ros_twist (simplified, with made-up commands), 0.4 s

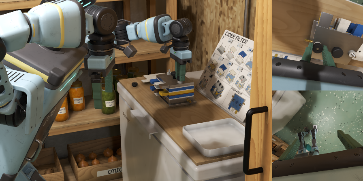R 354 -247 302, 0 0 -100, 0 -100 0, 110. L 507 420 131, -1 0 -100, -50 86 1, 28. Base. Camera 648 -1357 748, -17 92 -35, 98 17 -3

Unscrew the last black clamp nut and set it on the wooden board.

right_twist: {linear: {x: 0.000, y: 0.000, z: 0.000}, angular: {x: 0.00, y: 0.00, z: 0.00}}
right_gripper: {position: 0.110}
left_twist: {linear: {x: 0.000, y: 0.000, z: 0.001}, angular: {x: 0.00, y: 0.00, z: 1.52}}
left_gripper: {position: 0.000}
cmd_vel: {linear: {x: 0.000, y: 0.000}, angular: {z: 0.000}}
